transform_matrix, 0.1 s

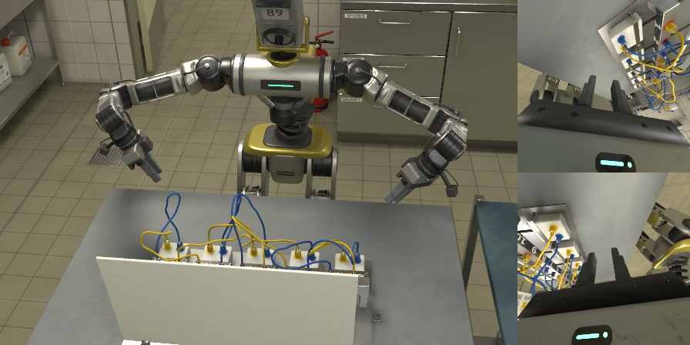R 379 -320 201, -9 47 -88, -98 -18 1, 28. L 435 331 207, -2 -57 -82, 72 -58 38, 28. Base. Camera 1820 221 1240, -81 -14 -57, -15 99 -4
right matrix: 0.155 -0.984 -0.094 0.379 -0.863 -0.181 0.472 -0.320 -0.481 0.008 -0.877 0.201; gripper: 0.028
left matrix: 0.691 0.722 -0.022 0.435 0.582 -0.575 -0.574 0.331 -0.427 0.384 -0.818 0.207; gripper: 0.028
base: 0.000 0.000 0.000

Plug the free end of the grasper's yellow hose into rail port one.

left matrix: 0.453 0.890 -0.053 0.414 0.742 -0.409 -0.531 0.327 -0.494 0.201 -0.846 0.206
